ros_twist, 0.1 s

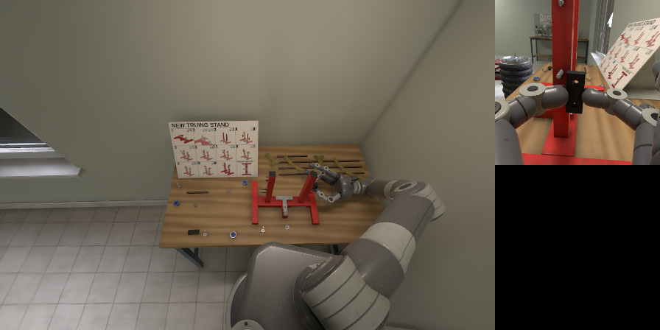R 509 -27 133, -25 96 12, 97 25 1, 15, tips 0 -23 158, 30 95 176, 0 15 159, -30 95 176. Base. Camera 9 171 981, 54 12 -83, 22 -98 0

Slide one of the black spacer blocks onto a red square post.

twist: {linear: {x: 0.000, y: 0.000, z: 0.000}, angular: {x: 0.00, y: 0.00, z: 0.00}}
gripper: {position: 0.000}
thumb: {thumb_x: 0.000, thumb_y: 0.000, thumb_z: 0.000}
index: {index_x: 0.000, index_y: 0.000, index_z: 0.000}
middle: {middle_x: 0.000, middle_y: 0.000, middle_z: 0.000}
ring: {ring_x: 0.000, ring_y: 0.000, ring_z: 0.000}
cmd_vel: {linear: {x: 0.000, y: 0.000}, angular: {z: 0.00}}
